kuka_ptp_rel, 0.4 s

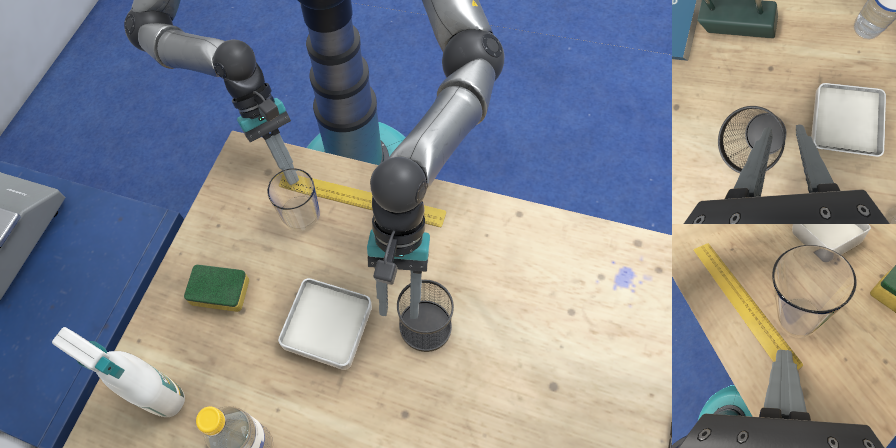R joints 40 24 -65 117 -145 77 26, 375 68 17, 35 42 -84, 75 -66 -1, 0. L joints 57 40 -39 67 -134 84 23, 578 342 76, 37 8 -93, 21 -98 0, 34. Torso joints 304. Camera 866 473 938, -40 -28 -87, -35 93 -13

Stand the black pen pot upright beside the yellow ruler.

R: GRIP(0.3)
L: GRIP(1.6)
